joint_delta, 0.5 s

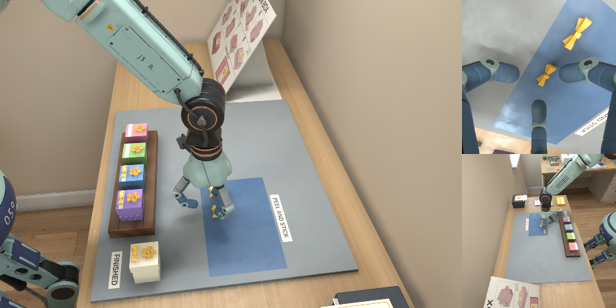R joints 12 38 95 2 40 -10, 514 -115 35, 1 -1 -100, 100 -6 1, 47, tips 0 -31 133, 27 16 133, -27 16 133. Torso joints 291. Base. Camera 442 -677 673, 15 74 -66, 98 -20 1

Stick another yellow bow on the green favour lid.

R502522502509478495499t500501500i500500501m500500500 B500500500
